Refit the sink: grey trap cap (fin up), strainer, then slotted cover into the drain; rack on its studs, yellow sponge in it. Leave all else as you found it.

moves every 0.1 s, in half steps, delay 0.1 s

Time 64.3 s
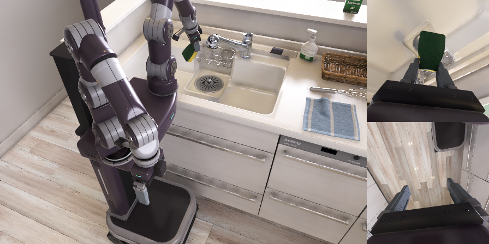C545 R472686370500600499537500593094e436596419 L507707594515593533459475588043e481603531

L524506590501466486500
L530506591499466484500
L534508591501466484500
L538512592502466482500
L542514592502468482500
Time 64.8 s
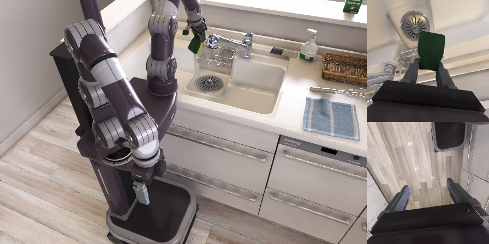C545 R472686370500600499537500593094e436596419 L514709618515592537431483570043e487611548

L542518592502468482500
L545522590502468482500
L543526582502470482500
L533522563501478486500
L523516540501486490500
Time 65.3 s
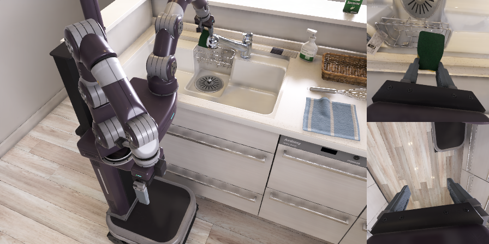C545 R472686371500600499537500593094e436596419 L526716644518589542410497544043e494629566

L512506519503492494500
L504500504
hold
hold
hold
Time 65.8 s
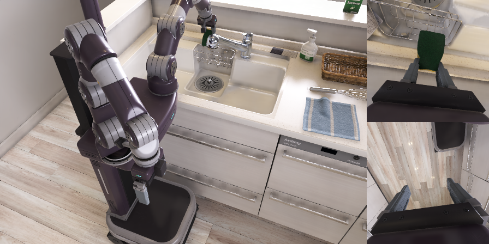C545 R472686370500600499537500593094e436596419 L528718648519588543408500540043e495632567

hold
hold
L502498498
hold
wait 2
L498510496
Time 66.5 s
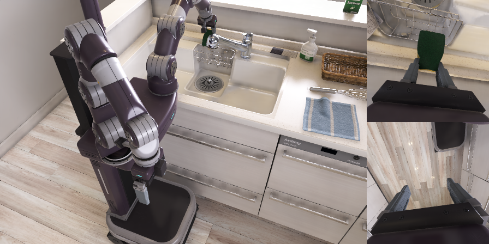C545 R472686370500600499537501593094e436596419 L529718648519588543408500540043e495632568

L497526494
L495544492
L495558490
L495566488
L495566488
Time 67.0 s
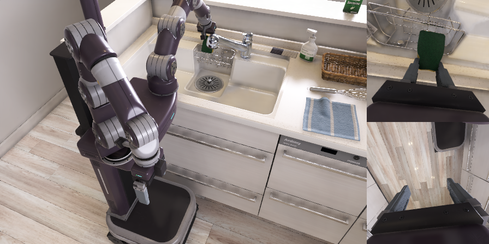C545 R472686371500600499537501593094e436596419 L528731646518588543408500540043e496638570

L495558490
L497552492
L499536494
L499524494
L498510496
